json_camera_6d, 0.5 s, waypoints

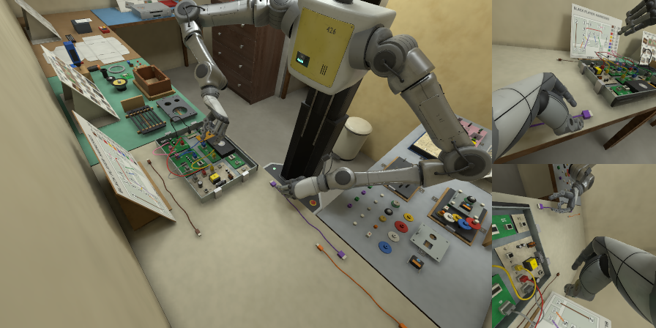R -135 -92 827, -44 88 16, 81 47 -35, 21, tips 14 25 134, 16 76 136, 7 47 80, -11 44 71. L 153 84 914, -47 2 88, 81 -39 44, 18, tips 15 -27 135, 16 -74 136, 7 -47 80, -11 -43 71. Base. Camera 760, 7 -67 -74
{"right": {"position": [-0.135, -0.092, 0.827], "rotation": [0.383, 0.018, 0.924, 0.812, 0.470, -0.346], "gripper": 0.021, "thumb": [0.014, 0.025, 0.134], "index": [0.016, 0.076, 0.136], "middle": [0.007, 0.047, 0.080], "ring": [-0.011, 0.044, 0.071]}, "left": {"position": [0.153, 0.084, 0.914], "rotation": [-0.357, -0.919, -0.168, 0.808, -0.394, 0.437], "gripper": 0.018, "thumb": [0.015, -0.027, 0.135], "index": [0.016, -0.074, 0.136], "middle": [0.007, -0.047, 0.080], "ring": [-0.011, -0.043, 0.071]}, "base": [0.000, 0.000, 0.000]}

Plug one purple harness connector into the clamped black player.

{"right": {"position": [-0.135, -0.093, 0.828], "rotation": [0.383, 0.018, 0.924, 0.812, 0.470, -0.346], "gripper": 0.021, "thumb": [0.014, 0.025, 0.134], "index": [0.016, 0.077, 0.136], "middle": [0.007, 0.048, 0.079], "ring": [-0.011, 0.043, 0.071]}, "left": {"position": [0.123, 0.080, 0.943], "rotation": [-0.368, -0.915, -0.164, 0.803, -0.401, 0.440], "gripper": 0.018, "thumb": [0.014, -0.027, 0.135], "index": [0.016, -0.074, 0.136], "middle": [0.007, -0.047, 0.080], "ring": [-0.011, -0.043, 0.071]}, "base": [0.000, 0.000, 0.000]}
